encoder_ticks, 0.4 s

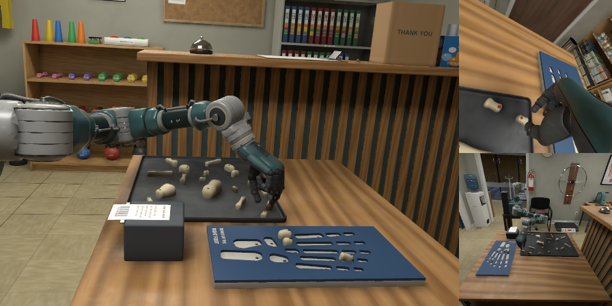R joints 80 14 82 116 -79 -67 -11, 169 -626 53, 0 -1 -100, -47 -88 1, 9, tips 15 30 124, 15 63 125, 7 44 73, -10 40 65, -21 39 59. Torso joints 507. Base. Camera -770 -388 413, 96 -15 -26, -14 -99 6
2962,2207,2977,3365,1150,1287,1922,9,15,30,124,15,63,125,7,44,73,-10,40,65,-21,39,59,507,0,0,2048

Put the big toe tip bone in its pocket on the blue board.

2948,2201,2997,3362,1162,1299,1934,11,15,29,125,15,65,125,7,44,75,-10,40,66,-21,39,60,507,0,0,2048
